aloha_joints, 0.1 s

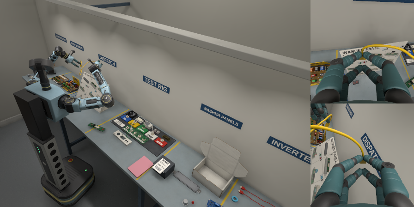R joints 96 57 -58 119 74 -55 81, 525 -90 467, 76 59 -27, 59 -47 65, 0, tips 19 -6 131, 19 10 132, -19 4 131, -19 -5 131. L joints 84 47 -38 108 78 -99 124, 521 179 399, 61 -31 -73, -35 -93 10, 1, tips 19 9 130, 19 -8 131, -19 -4 131, -19 5 131. Torso joints 708. Base. Camera -667 -1370 1219, 72 40 -57, 51 -86 5
[1.468, 0.812, -0.667, 1.889, 1.358, -1.727, 2.167, 0.01, 0.019, 0.009, 0.130, 0.019, -0.008, 0.131, -0.019, -0.004, 0.131, -0.019, 0.005, 0.131, 1.670, 0.991, -1.012, 2.080, 1.299, -0.958, 1.420, 0.00, 0.019, -0.006, 0.131, 0.019, 0.010, 0.132, -0.019, 0.004, 0.131, -0.019, -0.005, 0.131, 0.708, 0.000, 0.000, 0.000]

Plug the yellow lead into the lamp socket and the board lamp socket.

[1.554, 0.729, -0.767, 1.875, 1.172, -1.765, 2.304, 0.00, 0.019, -0.014, 0.116, 0.019, 0.026, 0.106, -0.019, 0.032, 0.103, -0.019, -0.031, 0.103, 1.675, 0.974, -1.015, 2.008, 1.337, -1.081, 1.638, 0.00, 0.019, 0.019, 0.115, 0.019, -0.028, 0.105, -0.019, -0.031, 0.103, -0.019, 0.031, 0.103, 0.708, 0.000, 0.000, 0.000]
